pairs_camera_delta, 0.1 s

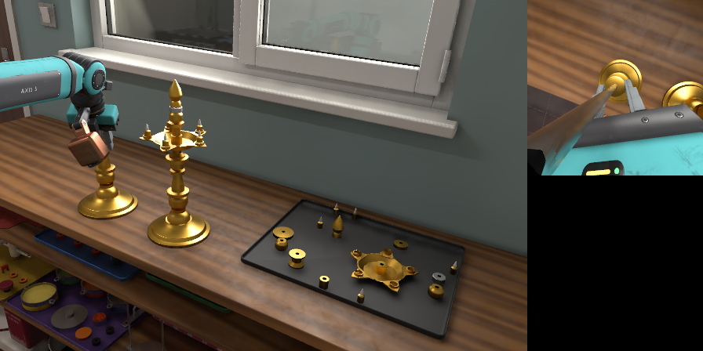R -425 -81 1148, -8 65 75, 100 4 7, 33. Base. Camera 622, 6 -90 -42

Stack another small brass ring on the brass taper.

position x=+0 y=+2 z=+1 rotation rx=+0.1 ry=+0.0 rz=+0.0 grip=-33 | base forward=+0 left=+0 turn_left=+0.0
